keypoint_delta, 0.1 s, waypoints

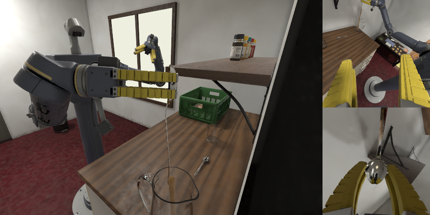R 21 70 301, 100 6 7, -8 21 97, 51. L -118 44 1090, -19 45 -87, -90 -43 -3, 110. Camera 502, 0 37 93, 100 0 0

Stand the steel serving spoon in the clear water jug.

R490573490499495510501493490 L500500500
